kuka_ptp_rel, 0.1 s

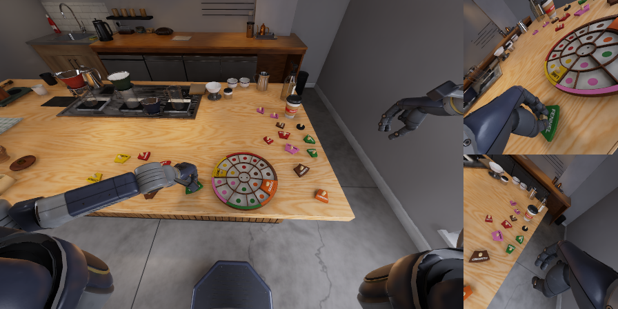R joints 70 76 -39 85 65 -100 -2, 484 -463 1221, 0 0 -100, 100 0 0, 20, tips 15 29 124, 24 64 125, 6 64 125, -10 40 66, -21 39 60. L joints 67 73 -109 121 37 -58 52, 425 174 977, 0 0 -100, -96 27 0, 5, tips 15 -35 125, 24 -55 126, 6 -57 126, -10 -41 66, -22 -39 59. Torso joints 674. Base. Camera 111 2 1531, 65 2 -76, 3 -100 0

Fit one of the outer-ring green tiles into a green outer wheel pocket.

R: GRIP(20.1)
L: PTP_REL {A1 0.03, A2 0.28, A3 0.31, A4 0.16, A5 0.44, A6 -0.12, A7 -0.11}
L: GRIP(2.4)
L: SET_ring({ring_x 0.0, ring_y 0.0, ring_z -1.1})
L: SET_little({little_x 0.8, little_y 0.0, little_z -1.1})
